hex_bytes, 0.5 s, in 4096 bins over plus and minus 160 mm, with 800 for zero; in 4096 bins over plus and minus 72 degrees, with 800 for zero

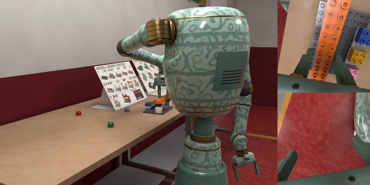R 601 763 1484, 25 96 -16, -96 21 -19, 110. L 148 360 1701, 0 100 -1, -92 0 40, 40. Base. Camera 1301, 0 19 98, 100 1 0

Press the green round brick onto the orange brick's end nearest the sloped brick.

8008008008008008000009D689E5CF7FD7FE8A191D800800800
